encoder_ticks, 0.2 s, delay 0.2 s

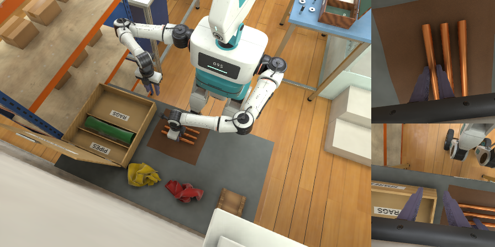R joints 82 79 -68 137 -80 101 -125, 297 -301 948, 0 0 -100, -6 100 0, 49. L joints 87 -3 -100 75 -91 80 -8, 441 -79 820, 0 0 -100, -100 -7 0, 17. Torso joints 327. Base. Camera 798 172 1983, -36 -20 -91, -44 90 -2
2983,2946,1272,3608,1132,3193,626,49,3037,2016,914,2896,1018,2957,1952,17,327,0,0,2048

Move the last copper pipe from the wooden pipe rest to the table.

2983,2947,1272,3608,1132,3193,626,49,3031,2015,910,2894,1013,2951,1950,0,327,0,0,2048
